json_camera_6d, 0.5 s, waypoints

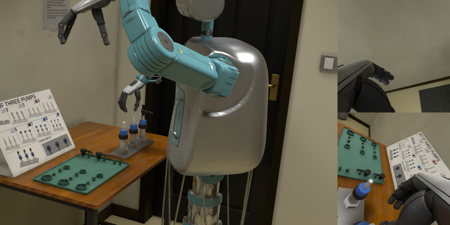R -181 -17 2181, -7 96 26, -88 7 -48, 35, tips 15 22 124, 21 71 126, 4 72 126. L -232 -201 1286, -7 96 26, 99 4 12, 96, tips 15 12 123, 21 -106 124, 4 -106 125. Base. Camera 761, 7 -96 -26
{"right": {"position": [-0.181, -0.017, 2.181], "rotation": [0.479, 0.260, -0.839, -0.875, 0.069, -0.478], "gripper": 0.035, "thumb": [0.015, 0.022, 0.124], "index": [0.021, 0.071, 0.126], "middle": [0.004, 0.072, 0.126]}, "left": {"position": [-0.232, -0.201, 1.286], "rotation": [-0.111, -0.265, 0.958, 0.992, 0.036, 0.125], "gripper": 0.096, "thumb": [0.015, 0.012, 0.123], "index": [0.021, -0.106, 0.124], "middle": [0.004, -0.106, 0.125]}, "base": [0.000, 0.000, 0.000]}

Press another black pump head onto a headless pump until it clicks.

{"right": {"position": [-0.272, 0.041, 2.049], "rotation": [0.457, 0.266, -0.849, -0.887, 0.060, -0.458], "gripper": 0.035, "thumb": [0.015, 0.022, 0.124], "index": [0.022, 0.072, 0.126], "middle": [0.004, 0.072, 0.126]}, "left": {"position": [-0.232, -0.200, 1.286], "rotation": [-0.111, -0.266, 0.958, 0.992, 0.036, 0.125], "gripper": 0.096, "thumb": [0.015, 0.012, 0.123], "index": [0.021, -0.106, 0.124], "middle": [0.004, -0.106, 0.125]}, "base": [0.000, 0.000, 0.000]}
